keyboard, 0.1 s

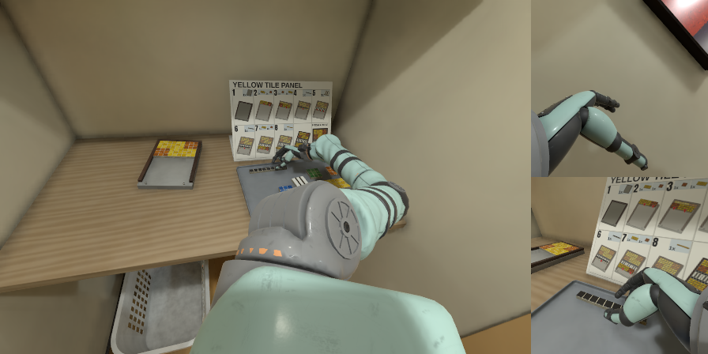R 88 515 648, -64 74 -19, -29 0 96, 13, tips 13 21 105, 13 57 105, 5 37 63. L -360 412 -300, -64 -17 75, 70 25 66, 81, tips 13 10 103, 18 -89 104, 3 -89 105. Base. Head -78 41. Camera 1402, 6 67 74, 100 -10 0

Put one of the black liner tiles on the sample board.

-
